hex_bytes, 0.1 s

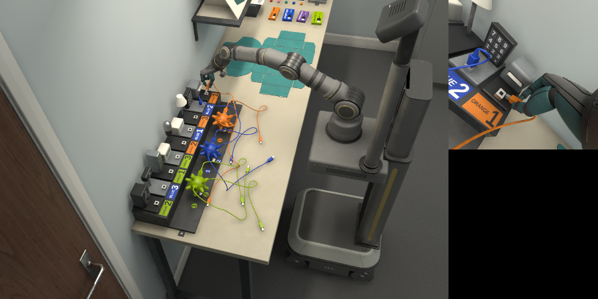R -166 1379 1543, -1 100 -5, -96 0 27, 1, tips 17 30 105, 13 50 106, 6 38 53. Base. Camera 1491, -5 77 64, 100 7 0

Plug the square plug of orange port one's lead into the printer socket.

80B7EE8117FB80D80EFFF7FF7F3806800800800800800800800800800
